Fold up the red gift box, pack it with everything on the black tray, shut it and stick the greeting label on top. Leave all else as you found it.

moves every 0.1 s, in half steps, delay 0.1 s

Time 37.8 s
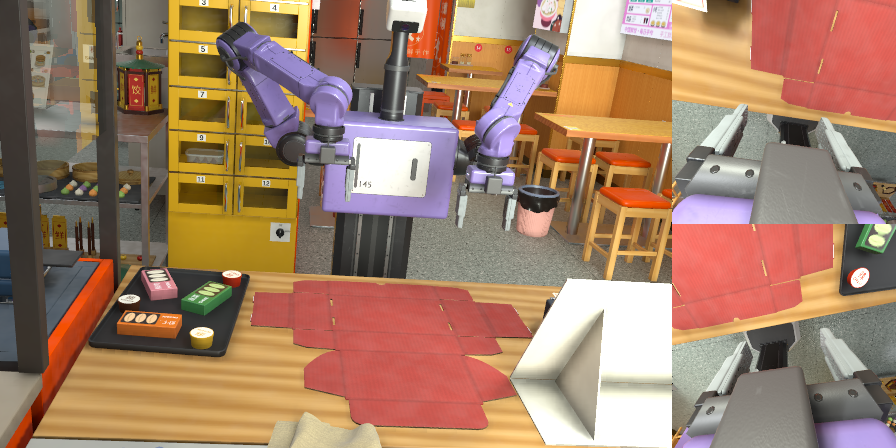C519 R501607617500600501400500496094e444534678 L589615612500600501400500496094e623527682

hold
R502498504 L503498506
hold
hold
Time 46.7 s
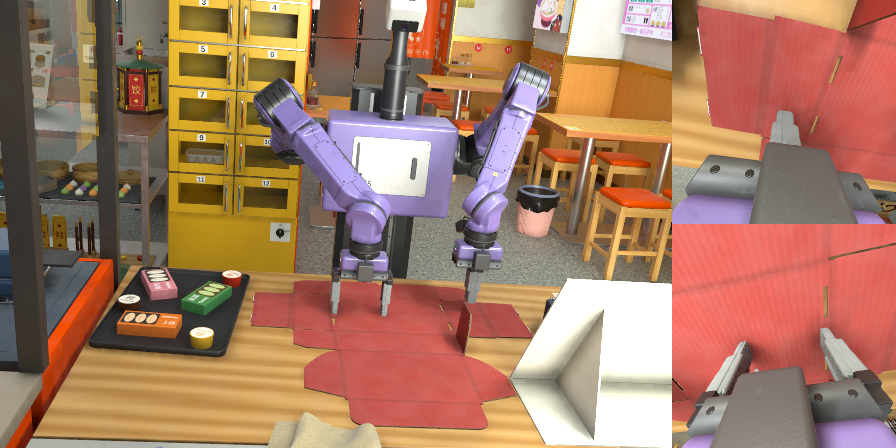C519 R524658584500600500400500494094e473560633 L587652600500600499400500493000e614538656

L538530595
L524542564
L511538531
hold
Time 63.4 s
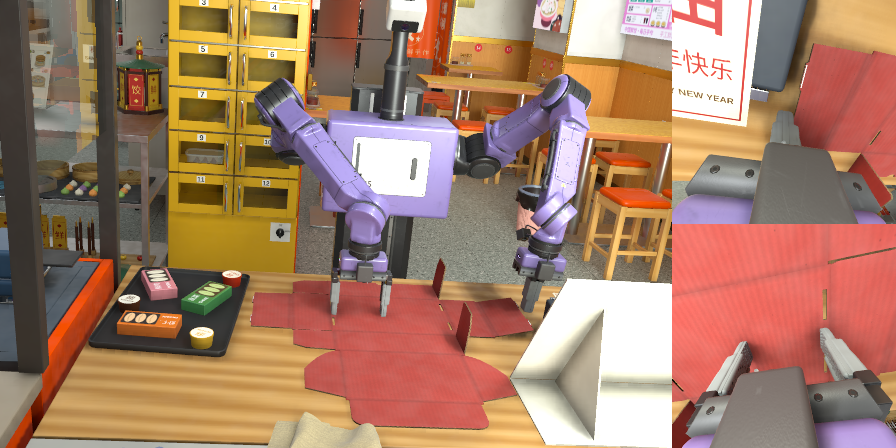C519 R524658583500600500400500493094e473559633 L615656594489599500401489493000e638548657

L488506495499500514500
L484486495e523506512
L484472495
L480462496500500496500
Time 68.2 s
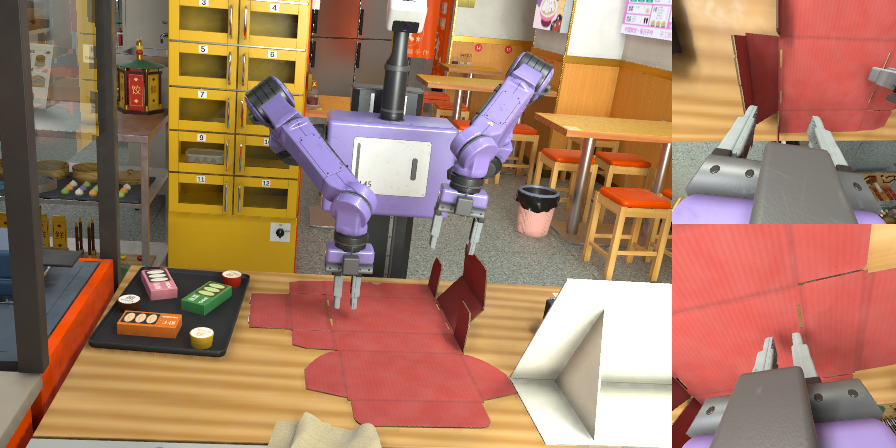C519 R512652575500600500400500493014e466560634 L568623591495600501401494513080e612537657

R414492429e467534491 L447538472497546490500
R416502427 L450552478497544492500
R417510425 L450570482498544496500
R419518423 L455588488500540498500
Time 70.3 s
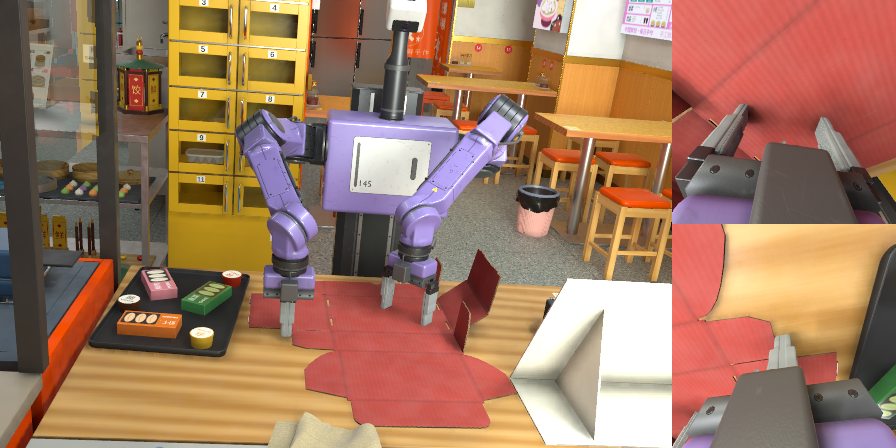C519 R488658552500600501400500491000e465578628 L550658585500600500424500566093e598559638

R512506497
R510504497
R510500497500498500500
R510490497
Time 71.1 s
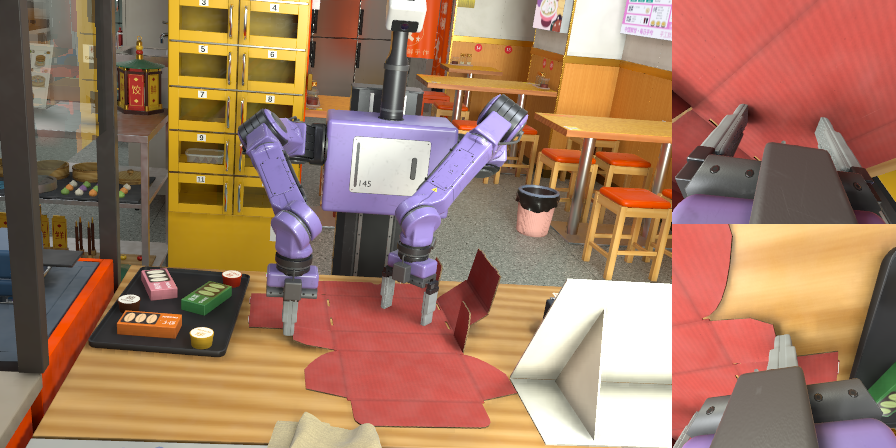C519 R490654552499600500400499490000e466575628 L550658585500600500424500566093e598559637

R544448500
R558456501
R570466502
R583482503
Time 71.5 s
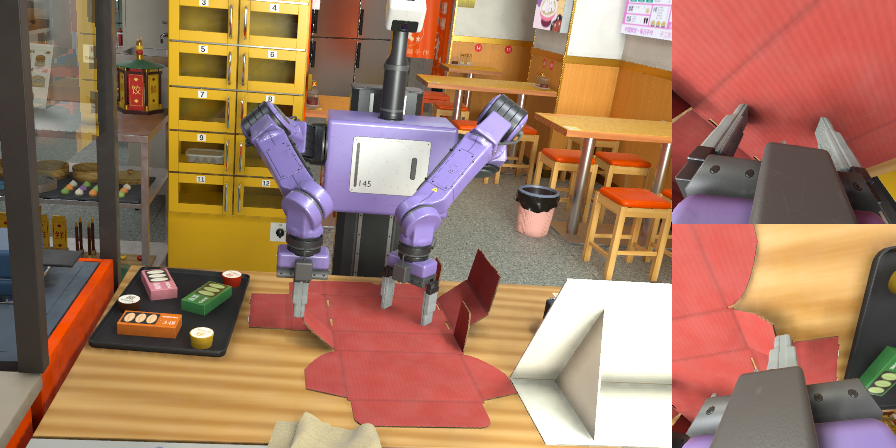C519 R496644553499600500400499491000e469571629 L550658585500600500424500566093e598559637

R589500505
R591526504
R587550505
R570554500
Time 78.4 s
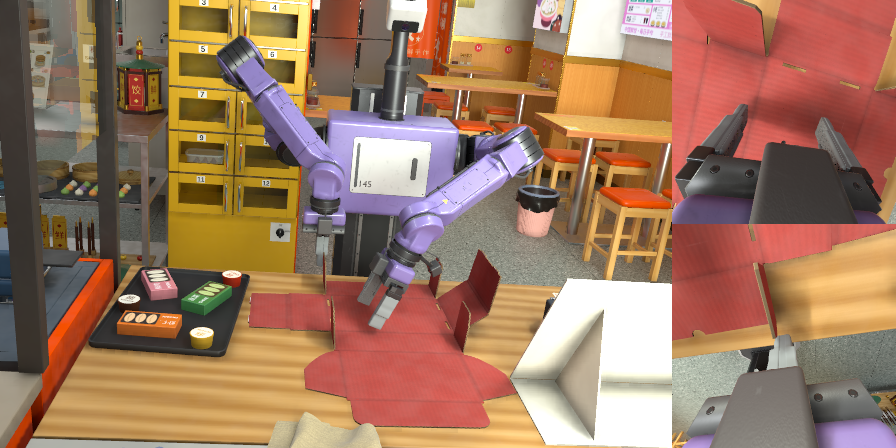C519 R502650627500600500400500490000e447541660 L527655573458591496487498599094e607578630

L492534499
L498526502
L498526502
hold
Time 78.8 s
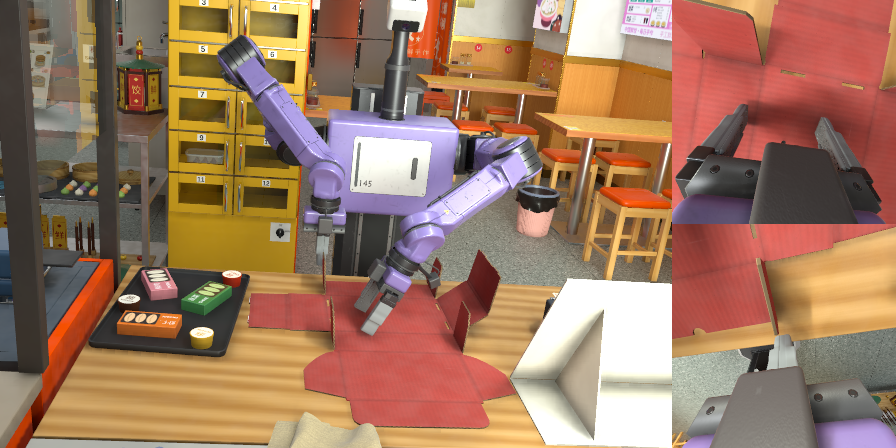C519 R502650628500600500400500490000e447541660 L526657572454589495490500600094e607580630

hold
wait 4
R498500498
hold
hold
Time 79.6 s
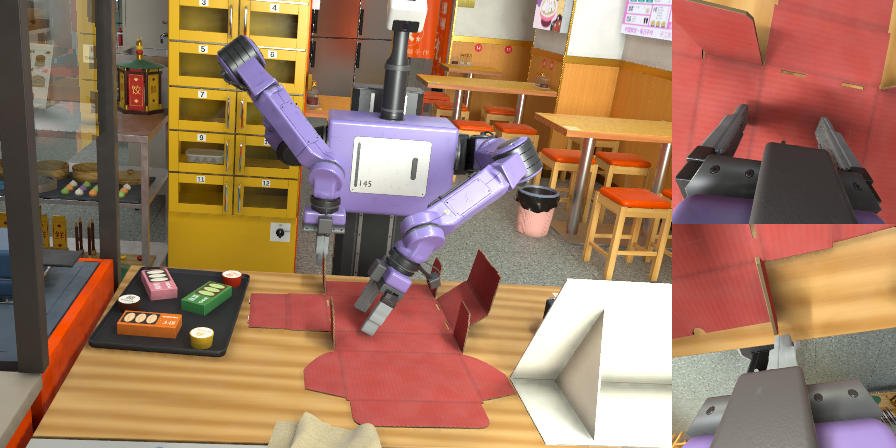C519 R502650628500600500400500490000e447541660 L526657572454589496490500600094e607580630

R500502496
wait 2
R509504489e503506490
R517504485500502500500
R518502478
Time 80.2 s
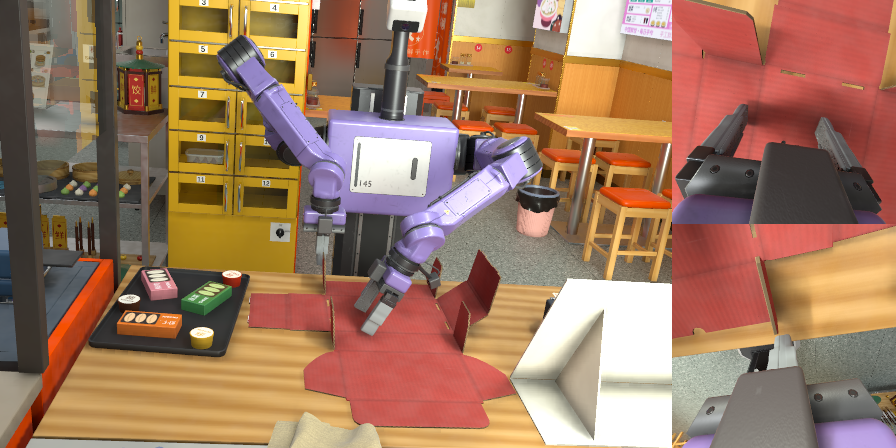C519 R503650627500600500400500491000e448541659 L526657572454589496490500600094e607580630

R510496479
R504488478
R500480480
R502474476
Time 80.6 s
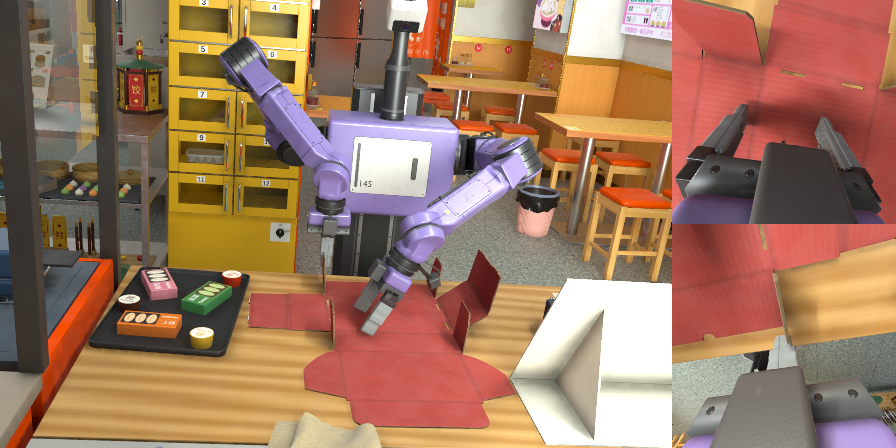C519 R505649625499600500400499491000e449541658 L526657572454589496490500600094e607580630

R501470470
R503468462
R504466453
R505468441e499506490
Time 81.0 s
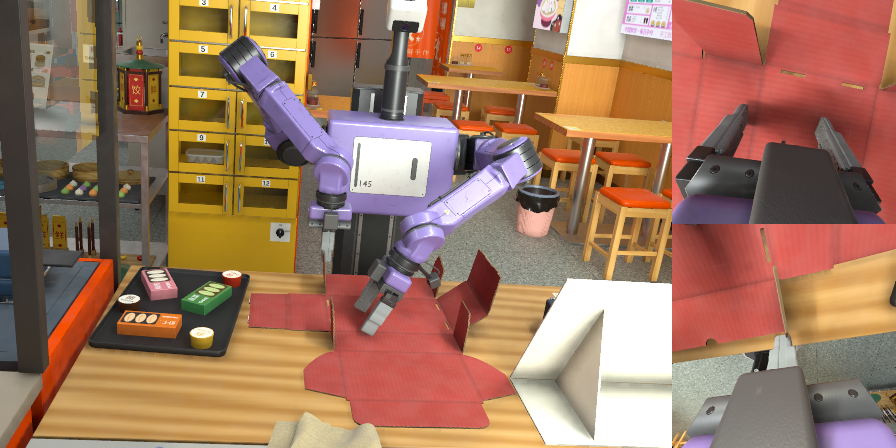C519 R505643621499600501400499491000e449541659 L526657572454589495490500600094e607580630

R504472431
R506480423
R505492419 L498524502
R505504419 L498510502
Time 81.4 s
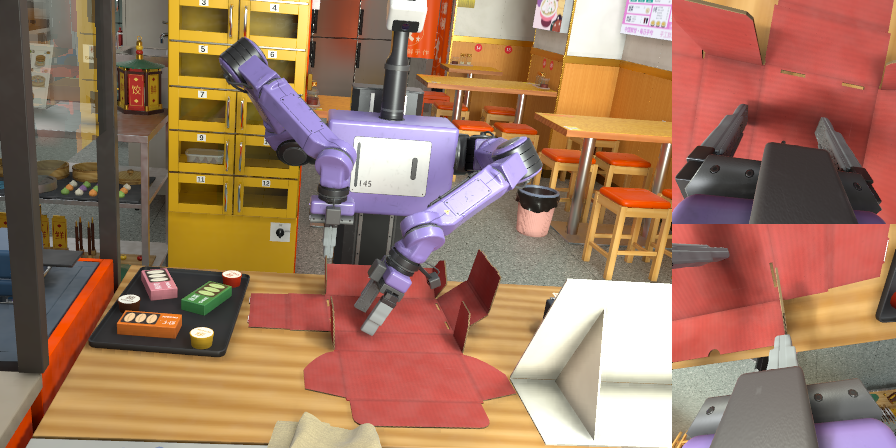C519 R506638610499600501400499491000e451542655 L526657572454589495490500600094e607580630

R505514421 L499490506502500498460e506494501
R504520433 L504458526502502498460
R502522452 L512424549500502500460
R500516474 L520402569500500500483
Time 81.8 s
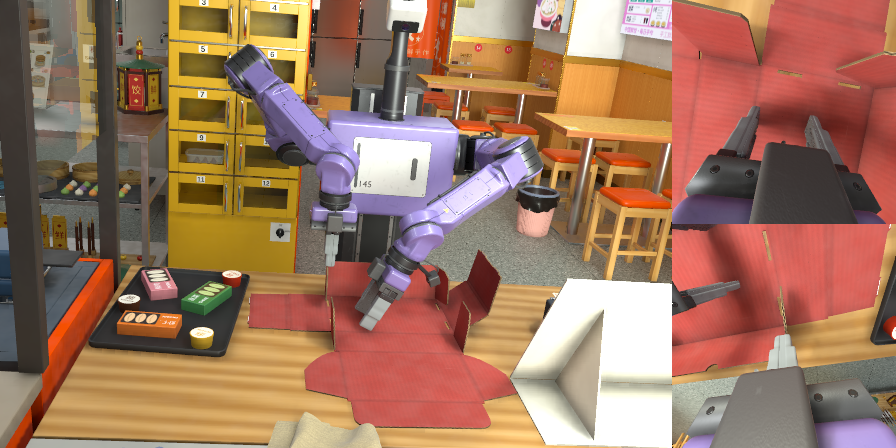C519 R507639598500600501400500491000e455546649 L526654574455589496491499600054e611576631

R499512488 L523400578500500500500
R499510494 L518414589
L510434595
L501466606e536442541
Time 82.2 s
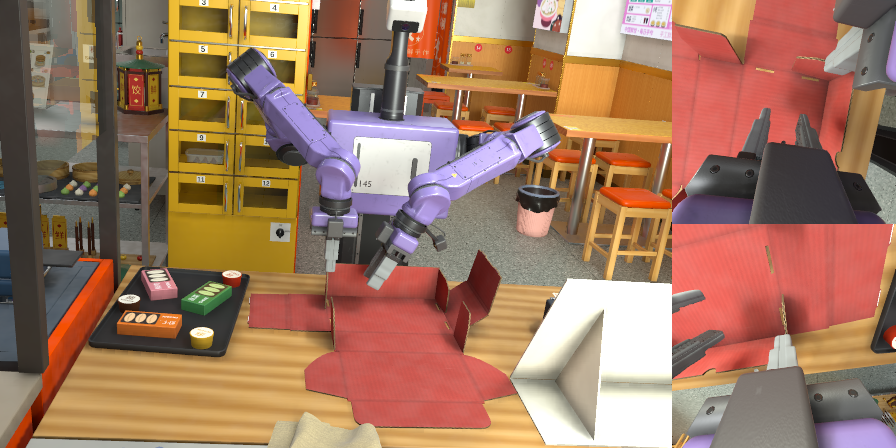C519 R507640596500600501400500491000e455546648 L530637588455589495491501600036e619561639

L493498607
L487538579
L482566544
L485558515502502500500
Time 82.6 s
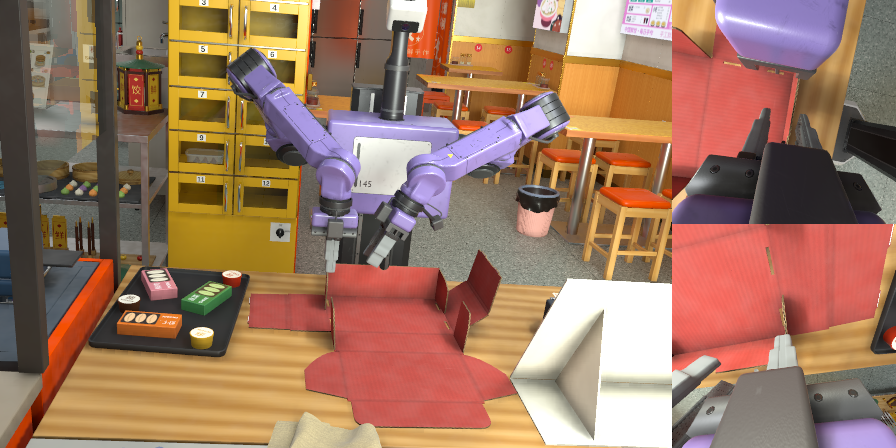C519 R507640596500600500400500491000e455546648 L528637604455589495491500600036e620556642

L492536503
hold
hold
hold
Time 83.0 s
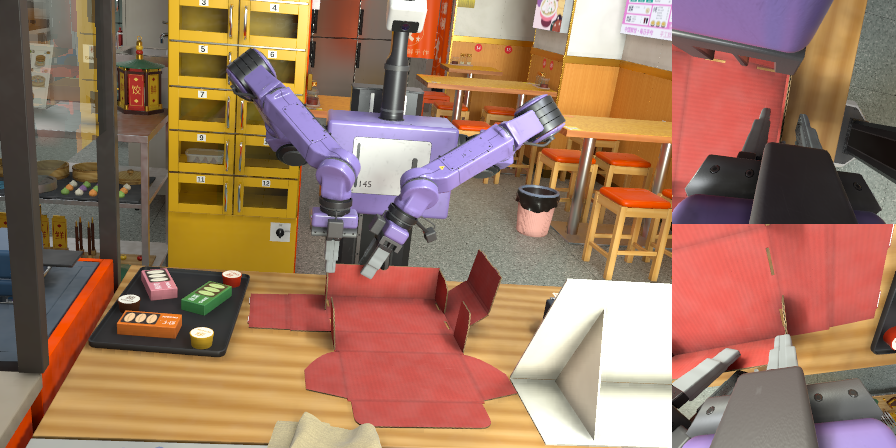C519 R507640596500600500400500491000e455546648 L527644605455589496492500600036e619557640

L500500498500500500464
hold
hold
hold
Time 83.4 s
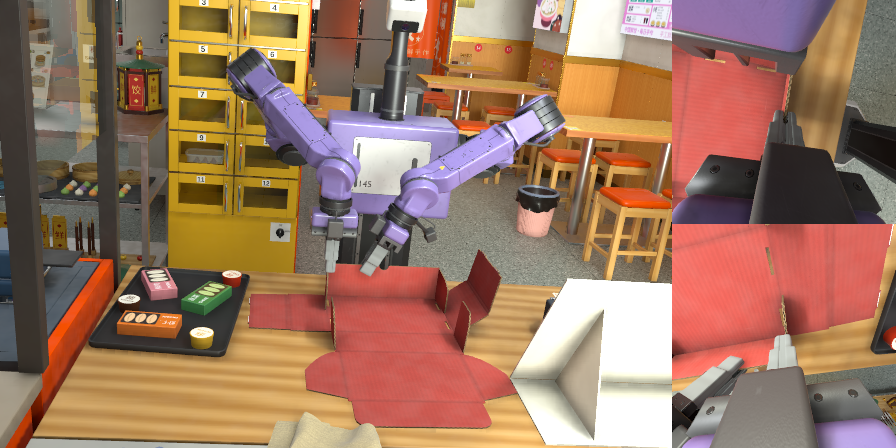C519 R507640596500600500400500491000e455546648 L527643605455589496491500600002e619557640

hold
hold
R498484498500484500500e484504503
R498462496500470500540
R500460478500456498540
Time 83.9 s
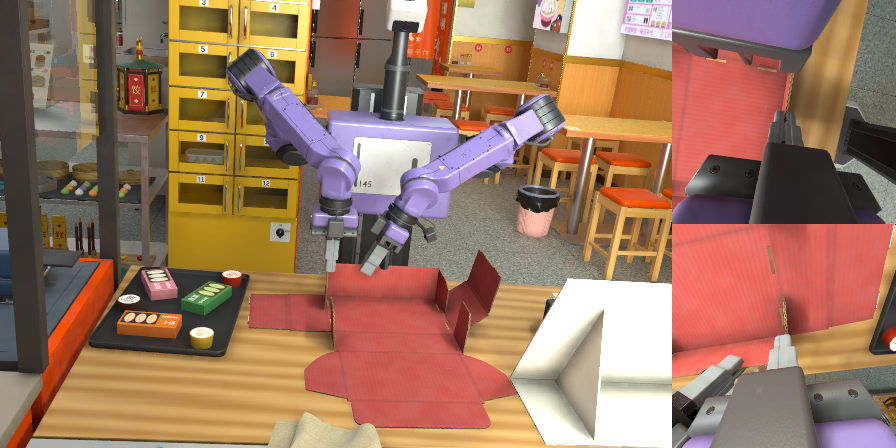C519 R507638595500600501401500484003e454547649 L527643605455589496491500600002e619557641

R501474462500454498540
R503492446500452500540
R503500440500452500540 L500502500
R503500440500452500521 L500504500502502500500
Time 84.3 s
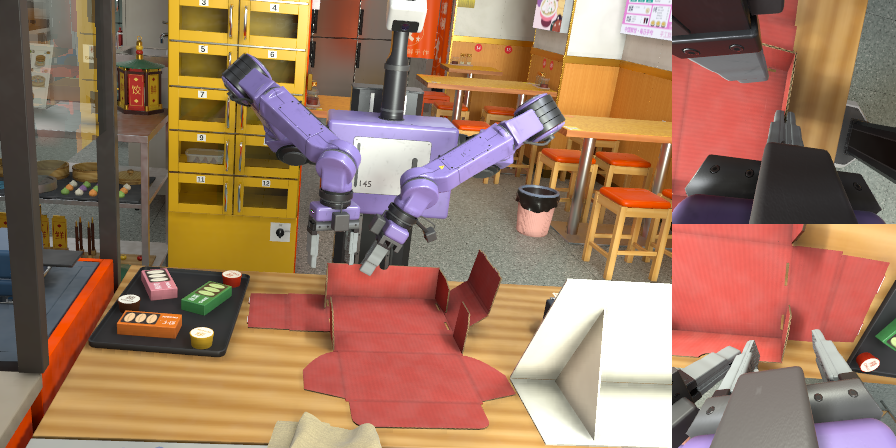C519 R508634588500600501410500457083e454551645 L527643605455589496492500600002e619557641

R501500440498452500500e509540465 L500504498502504500500
R501500440498452500500 L500508498
R501500440498452500500 L500514498
R503500440500452500500 L500518498
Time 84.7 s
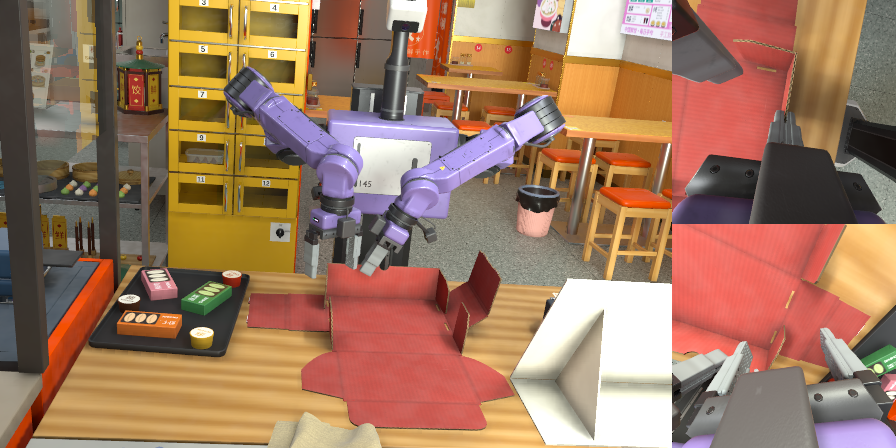C519 R508634578500600501426500433094e456557639 L527643605455589497493500600002e619558640

R503502438500452500500 L500522498
R503502438500452500500 L500524498
R503504436500452498500
R501502436500452498500
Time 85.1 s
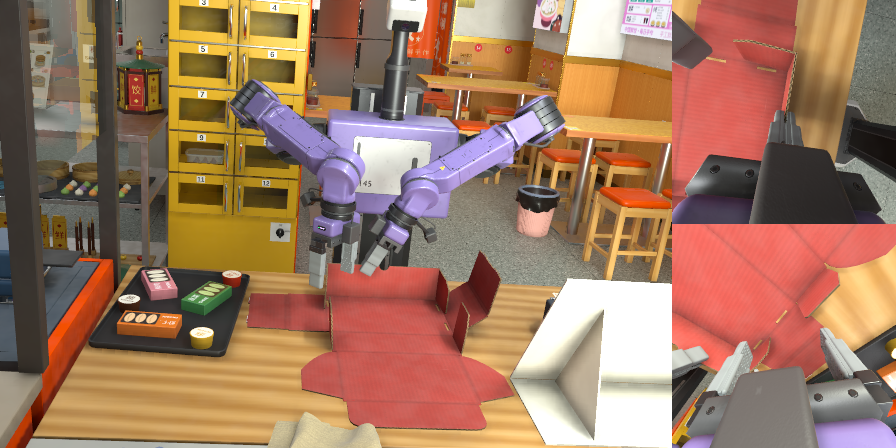C519 R508634568500600501448501415094e461563634 L527643605455589496493500600002e619558640

R501502436500452500500
R503502436498452500500
R503508438498452500500
R501524446498454500500
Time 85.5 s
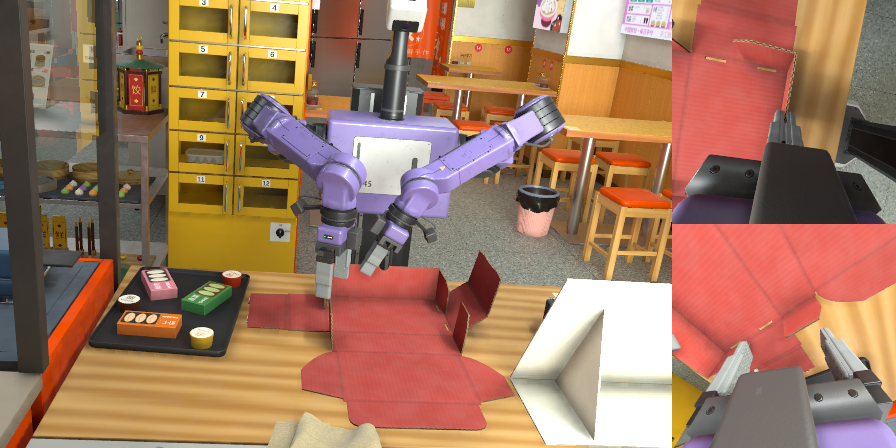C519 R509634557500600501474501403094e468570629 L527643605455589496493500600002e619558640

R500546458500454500500
R500574478500456500500e509552485
R499592494500460500500e493548489
R499574506498472500500e478528496
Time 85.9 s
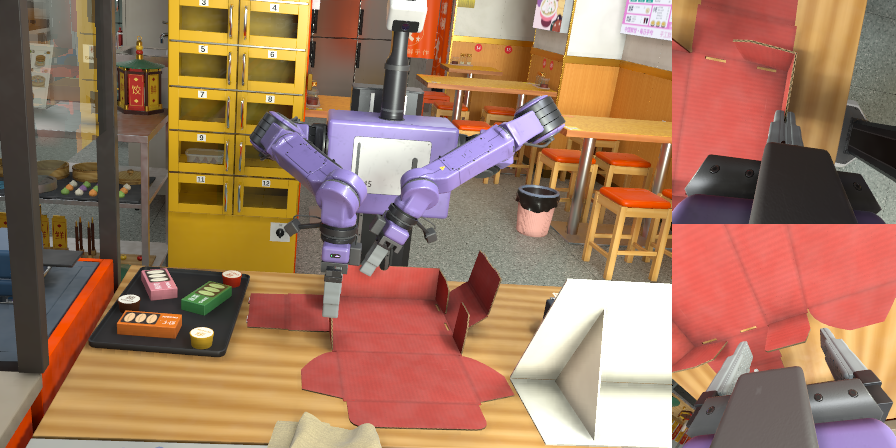C519 R509644553500600501501501400094e471579626 L527643605455589496493500600002e619558640

R499542514
R500506518
R498488520
R498482524
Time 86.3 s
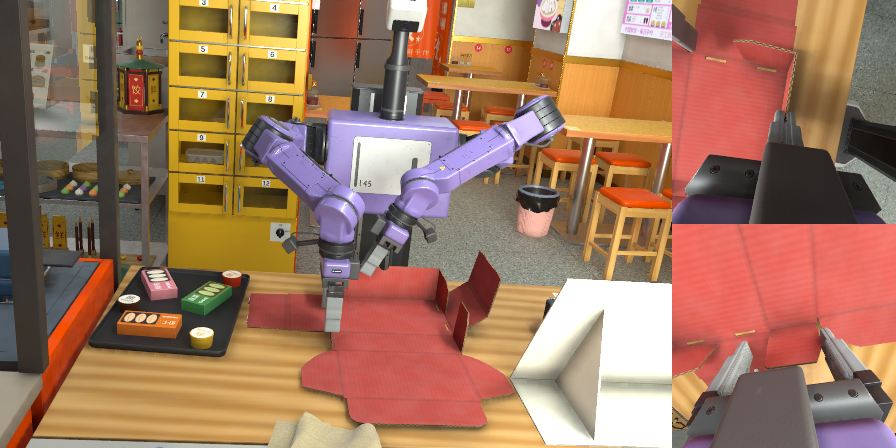C519 R509647555500600499507499400094e467578627 L527643604455589497493500600002e619558640

R499478530504500500500
R497472538
R496470547
R495474559
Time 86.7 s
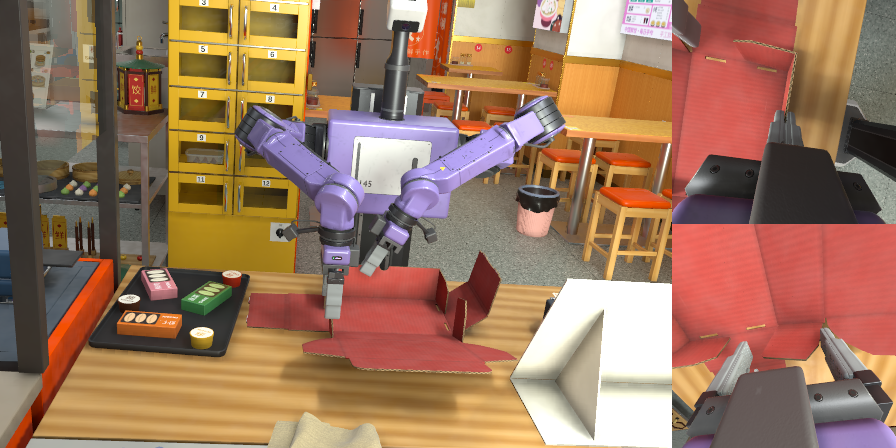C519 R508642561500600498507498400094e462573630 L527643604455589497493500600002e619558640

R496480567e454470526
R494488575e450474528
R494498577506500499484
R495508563
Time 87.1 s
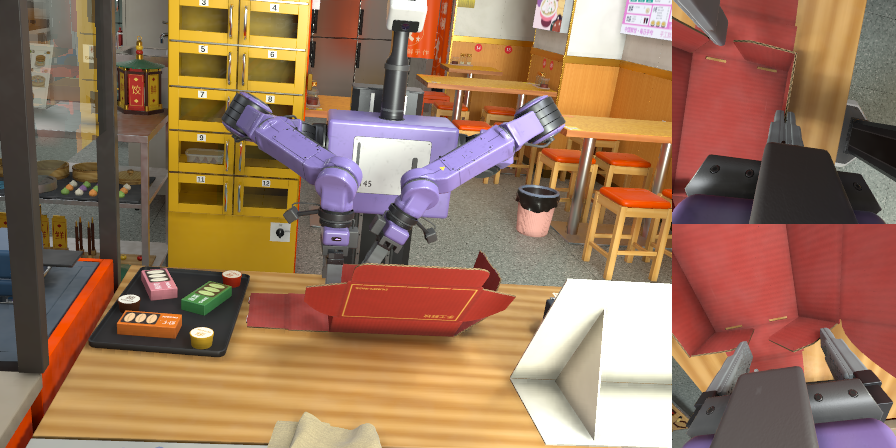C519 R508638572500600498507498400086e453567635 L527643605455589496493500600002e619558640

R496516547
R497520532
R496524526
R496526522
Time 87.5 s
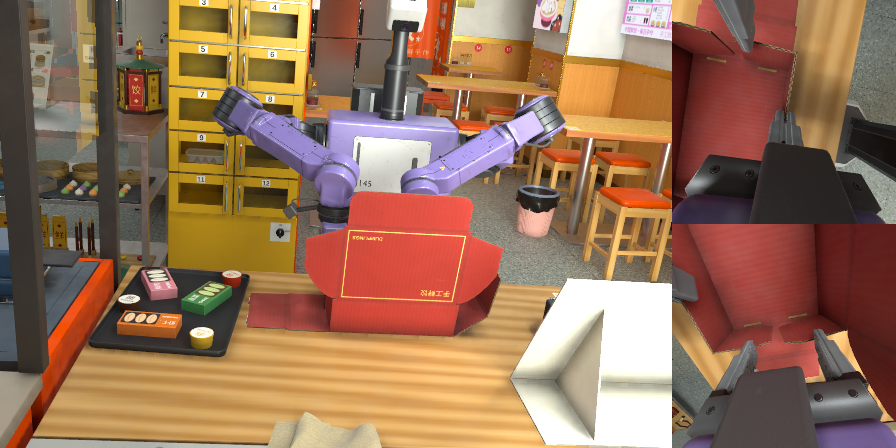C519 R507639579501600498507498400078e449566637 L527643605455589496493500600002e619558640

R496528520
R497524512
L500524498
R499524510
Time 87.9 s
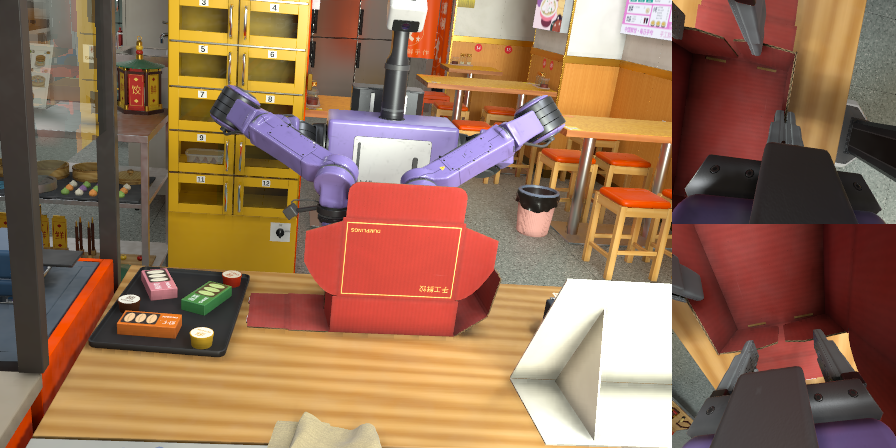C519 R507640581501600498507498400076e448566638 L527643605455589496493500600002e619558640

hold
hold
L496512496502500500522
L494504495
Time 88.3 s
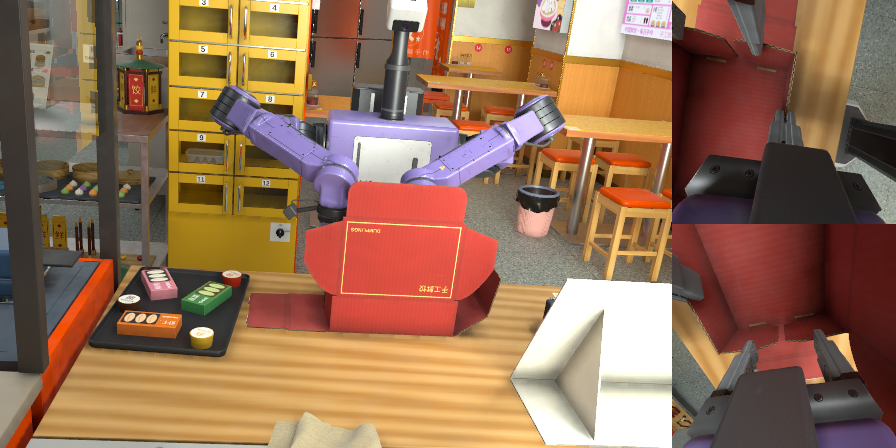C519 R507640581501600499507499400077e448566638 L527644605455589496493501600007e619558640

L492502495502498500500
L496484494
L514452497502496500500
L532420497506492499500
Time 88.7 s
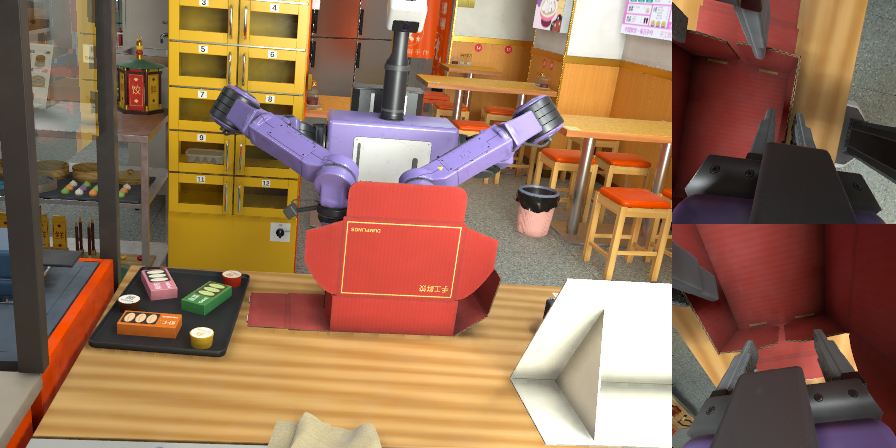C519 R507640582501600499507499400077e448566638 L526642604455589497492500600024e619557641

L557410491514476503500e562472539
L577424487522462504500e572478544
L591440482529450506500e574484546
L597448482533446505500e568486548
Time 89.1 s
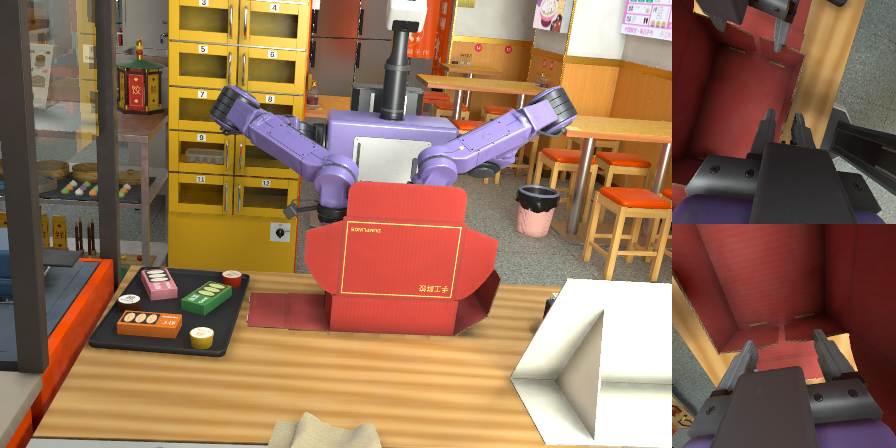C519 R507640582501600500507500400077e448566638 L538628603453588497473489596024e630552648

L599454480533446505500e564490549
L603462479533446505500e562494549
L609472479532446503500e560500547
L615480478532446503500
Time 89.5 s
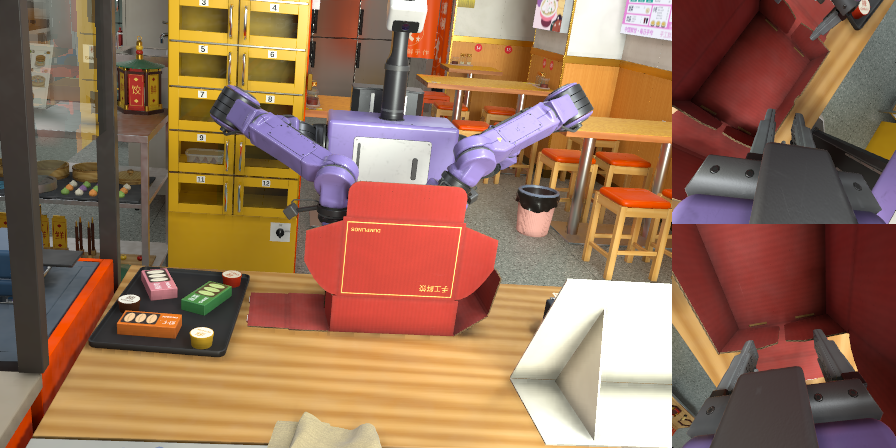C519 R507640582501600500507500400077e448566638 L555621600451587498446472579024e641551656

L618488476533444505500
L620492476533444505500
L622496476533444505500
L622496476533446505500
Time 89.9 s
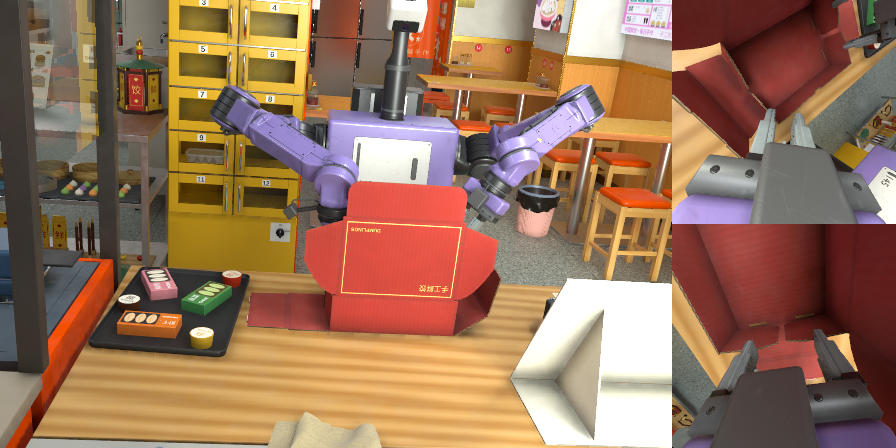C519 R507640582501600500507500400077e448566638 L576618596449586498426457551024e650553664

L622496474533446505500
L616502474532446503500
L592526476530452503500e521516512
L560556479524458502500e514522495
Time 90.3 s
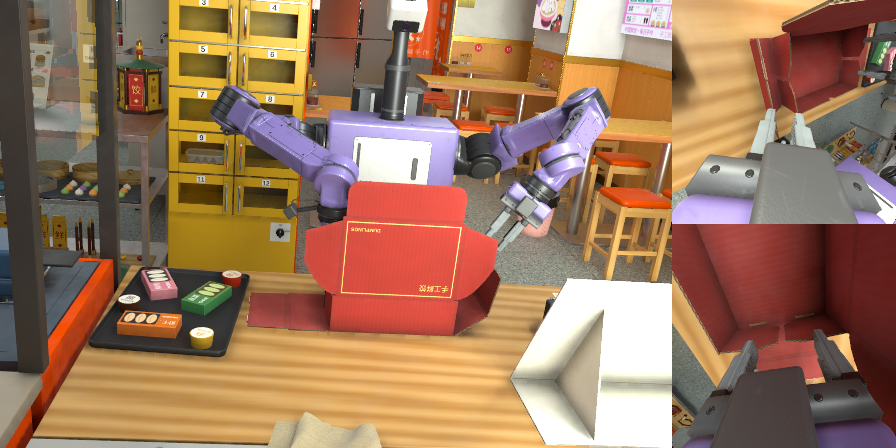C519 R507640582501600500507500400077e448566638 L595619592447585497416448518024e655555669

L525582482518468502500
L501596484514476501500
L487602485512482501500
L483598487510484501500
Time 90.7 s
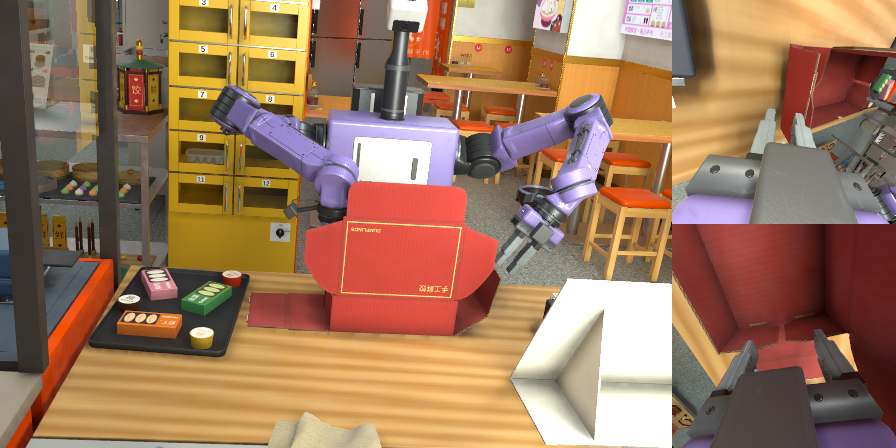C519 R507640582501600500507500400077e448565638 L598633590446584497416446499024e655559665

L487570491
L494536495502494500500
hold
hold
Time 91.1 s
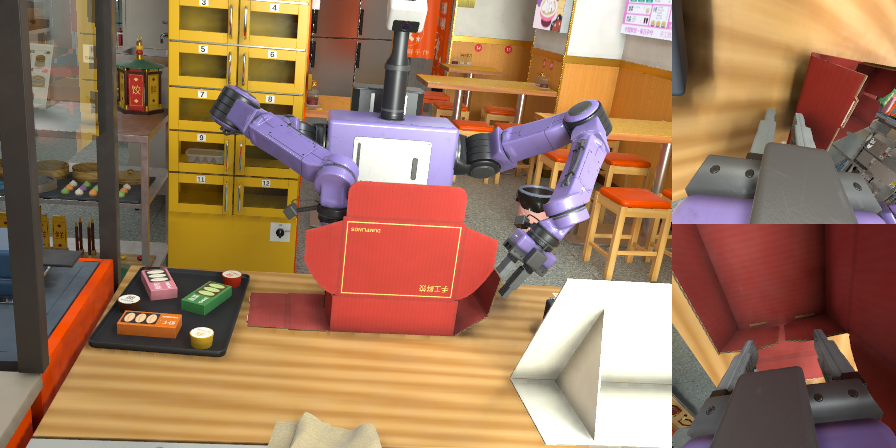C519 R507640582501600500507500400077e448565638 L596642589446584496416446493024e654561661

hold
hold
L498502498
L496500498
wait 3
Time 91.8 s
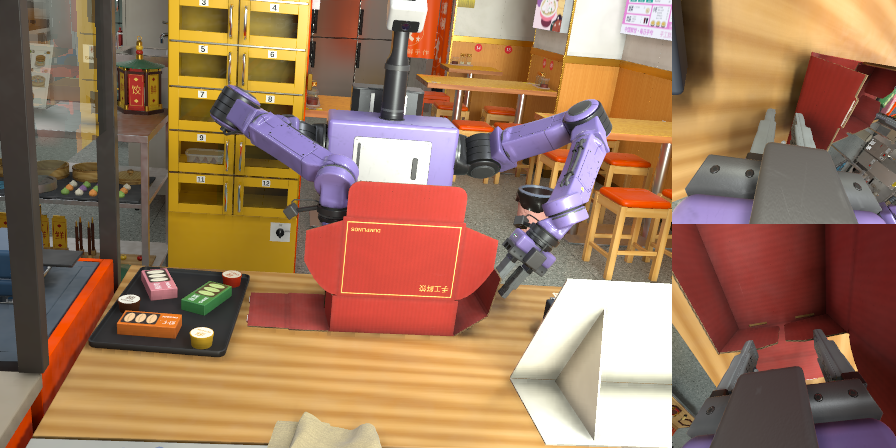C519 R507640582501600500507500400077e448565638 L596642589446584496416446493024e654561661

hold
L492504499
L482504498500500498500
L463498495499500492500
L449490494501500486500
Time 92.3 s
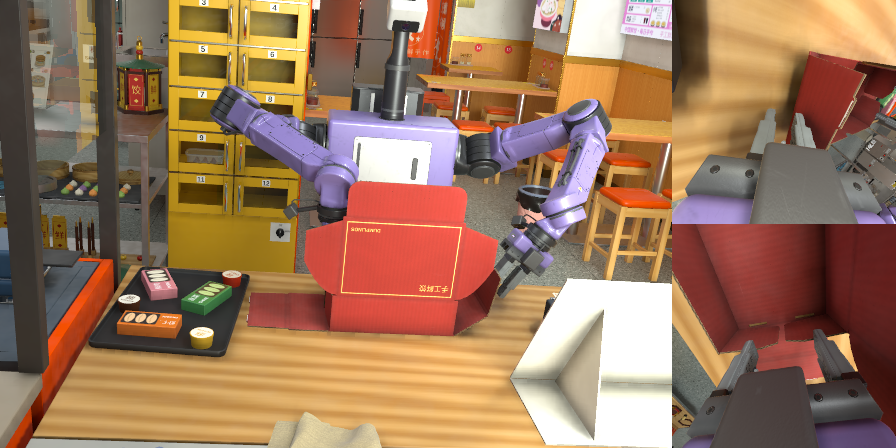C519 R507640582500600500507500400077e448565638 L593642589447585496415447493024e652560660

L439488493500500482500
L437490493502500480500
L437492493502500480500
L443492495502500480500e434468476
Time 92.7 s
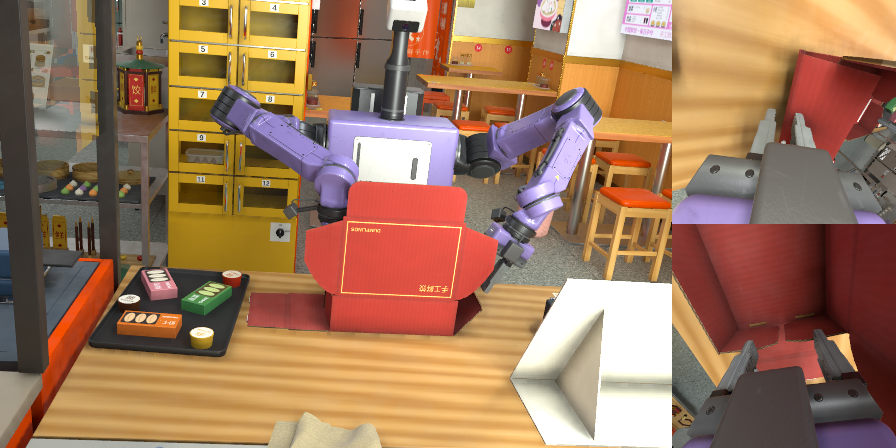C519 R507640582501600500507500400077e448565638 L583640588457590497410457493024e642552656

L455496494503500484500e448478480
L465502495501500488514
L465508495501500492500
L459512493499500494514
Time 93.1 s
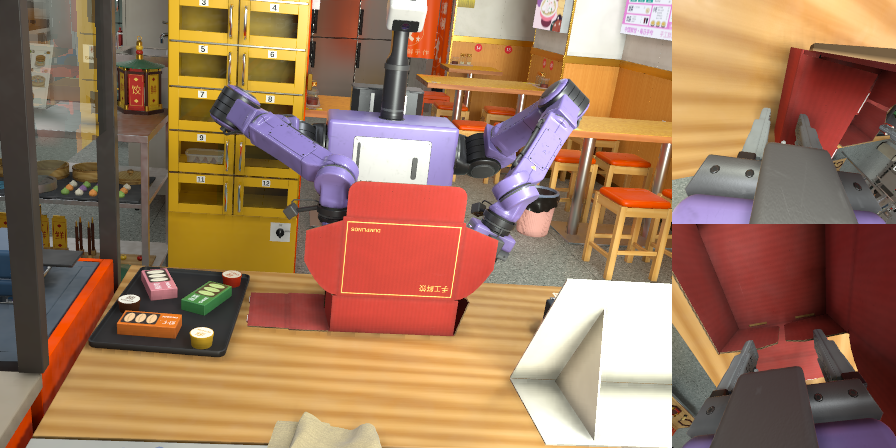C519 R507640582501600500507500400077e448565638 L576639588464593497407464492039e634549653

L453512494
L449512494
L453514494
L459516495502500496500
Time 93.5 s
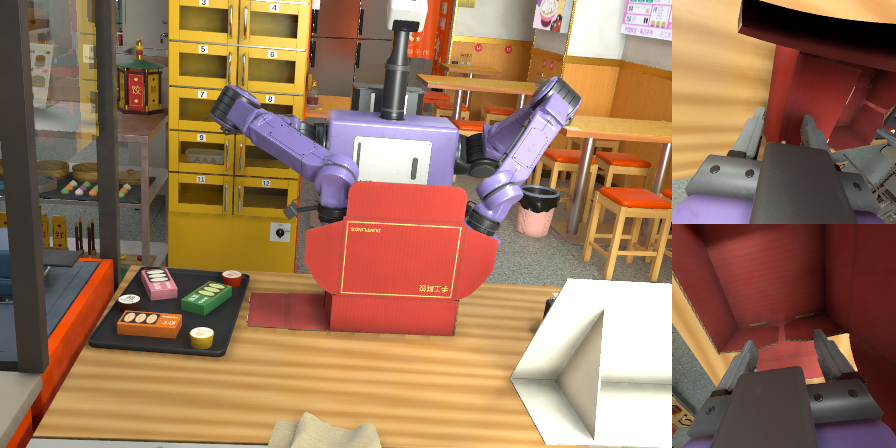C519 R507640582501600500507500400077e448565638 L569640587466594497406466493050e628548650

L475518494503500484500
L486520495503500470500
L494520497502500458500
L498520498504500453500
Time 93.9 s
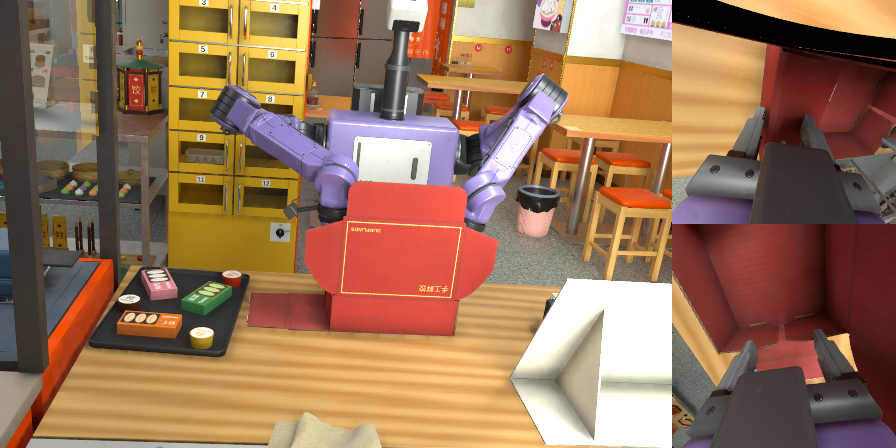C519 R507640582501600500507500400077e448565638 L565643587479598499403479492050e616547648

L504522498503500460500
L510528499501500468500
L512532499488500479500
L510534499475500484496e461482517
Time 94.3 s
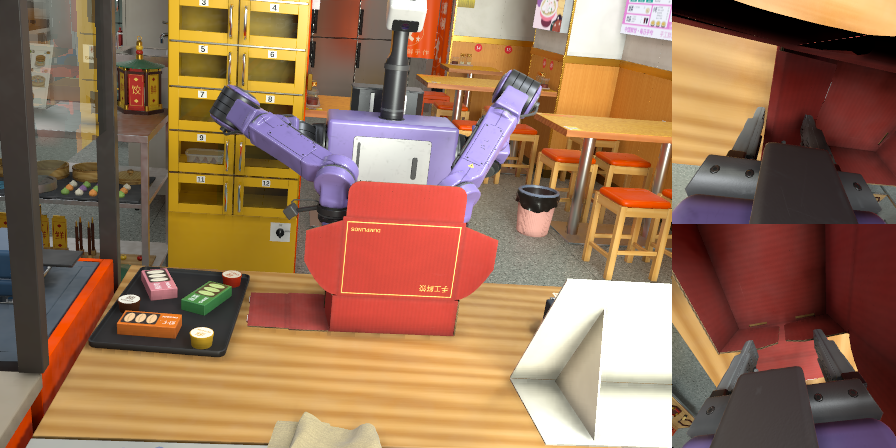C519 R507640582501600500507500400077e448565638 L566646587499600498400499492050e604545647

L508534499465500487500
L510532499461502485492
L510526499461502485500
L508518499463502487500
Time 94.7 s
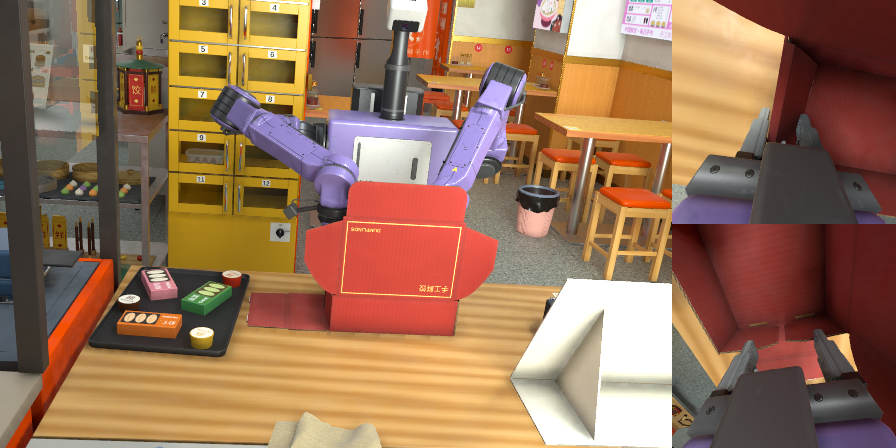C519 R507640582501600500507500400077e448565638 L568651587507597477400505492039e594541652

L506510499473502492500e450486530
Le504496506
Le549504482
Le568510472
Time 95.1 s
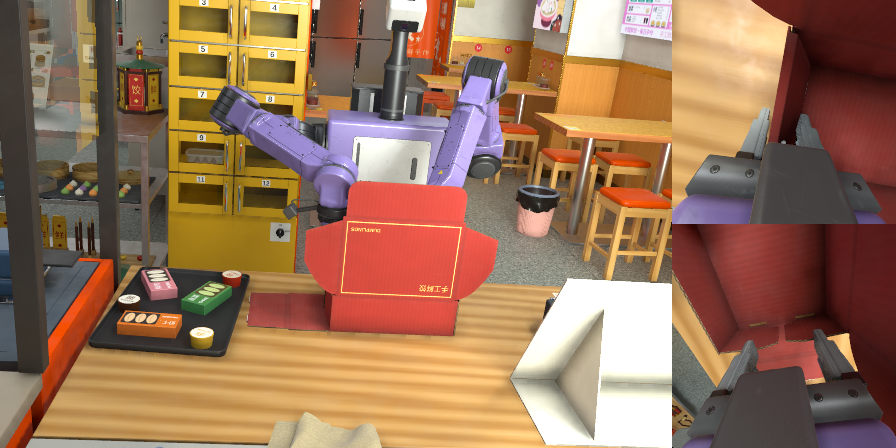C519 R507640582501600500507500400077e448566638 L569652587510593465401508492039e591539655

Le576518467
L502502496496500498491e560516477
L506502496484502497500e510498501
L508502497478502498485
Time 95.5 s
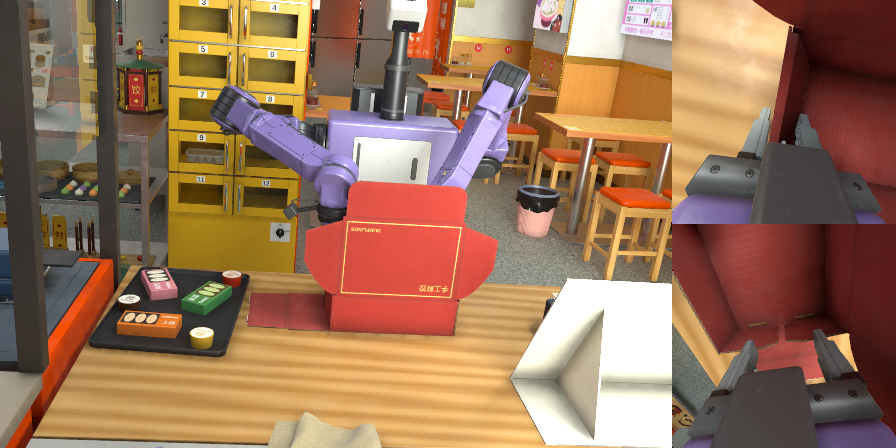C519 R507640582501600500507500400077e448566638 L569652587509592463401507492033e601541651

L510504499
L506506499491498493490
L506506499497498492490
L502506498499498492491
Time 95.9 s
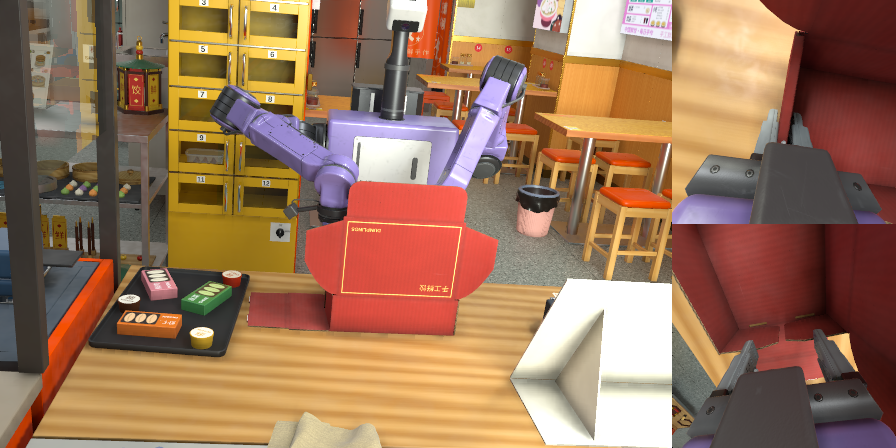C519 R507640582501600499508499400077e448566638 L570652587507589456400505493017e598539654

hold
R498502496500500500500 L498502496500500500500
hold
hold
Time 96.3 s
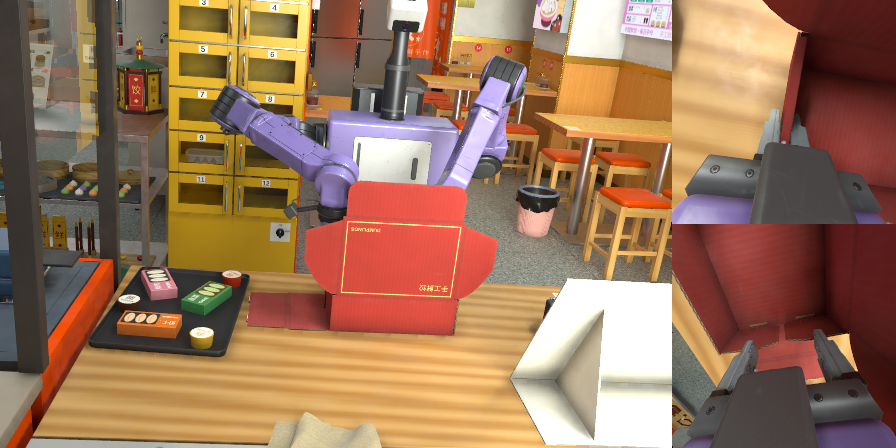C519 R507640582501600499508499400078e448565638 L570652587506589456400503493014e599538655

hold
hold
L502510500499498492515
L502518500499498488500
